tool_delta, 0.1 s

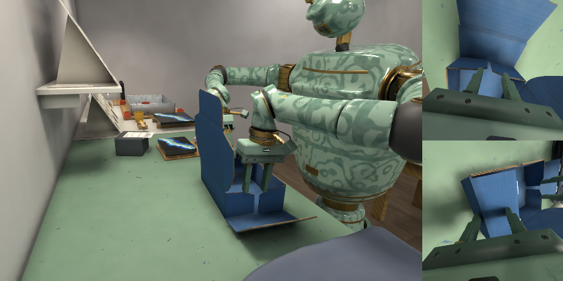R 59 305 815, 17 83 -53, 23 -56 -80, 55. L 116 309 597, -8 100 -2, -95 -8 -29, 41. Base. Camera 391, 1 30 95, 100 -2 0

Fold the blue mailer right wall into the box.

R498499511525498499497 L501499507501500500501 B500500500
